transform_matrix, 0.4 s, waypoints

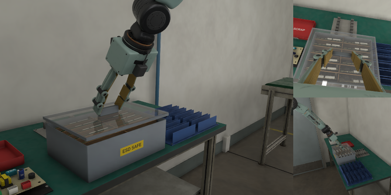R 907 250 925, 53 1 -85, 2 -100 0, 79. Base. Camera 229 761 1160, 68 -69 -24, -71 -71 2
matrix: 0.849 0.019 0.528 0.907 0.016 -1.000 0.011 0.250 0.528 -0.001 -0.849 0.925; gripper: 0.079
base: 0.000 0.000 0.000

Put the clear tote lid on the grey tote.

matrix: 0.848 0.022 0.530 0.907 0.021 -1.000 0.007 0.250 0.530 0.005 -0.848 0.909; gripper: 0.070
